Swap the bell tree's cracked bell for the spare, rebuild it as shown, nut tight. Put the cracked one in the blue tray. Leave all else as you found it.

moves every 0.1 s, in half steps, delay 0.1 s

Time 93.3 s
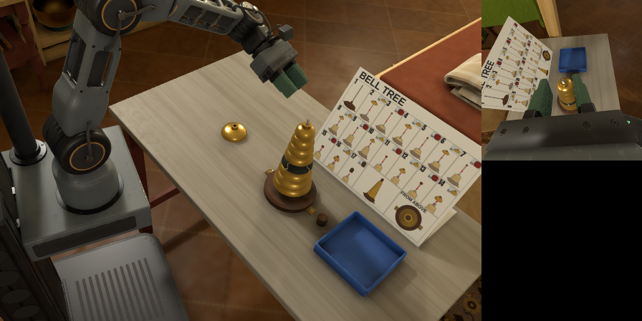C547 R545661456569544442435501424035e450603439

R499556504
R505540496
R505520496500500500500
R503508497
hold
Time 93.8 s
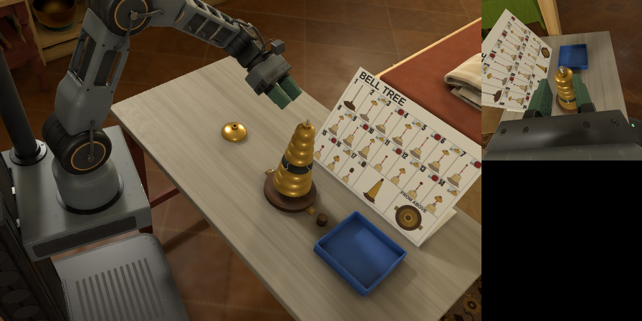C547 R546670456569542441435500424035e454605441

hold
R508504493
R516508486
R530516476
R538520471
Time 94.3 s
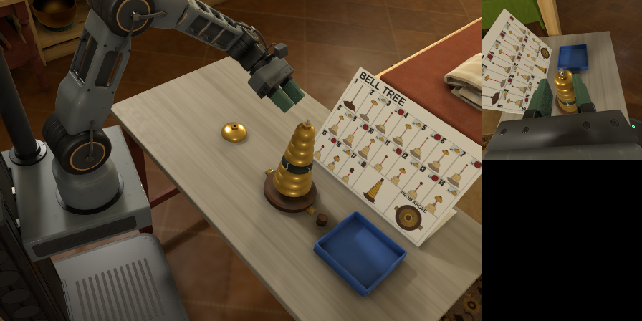C547 R549671453569542441435500424035e456606441

R541524466
R537526467
R529524475
R522516484
R510508492
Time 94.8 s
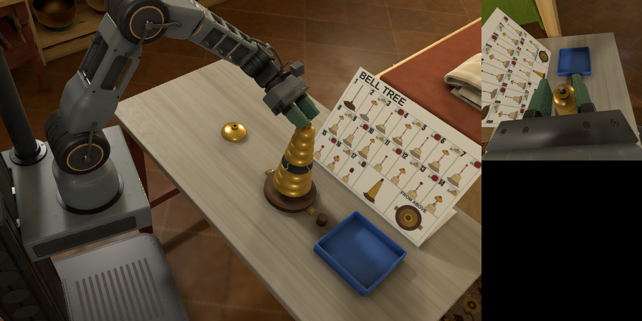C547 R558677446569542441435500424035e462609441

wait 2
R500500500
R500500500500500500477
R498498501
R497496503
R497498503
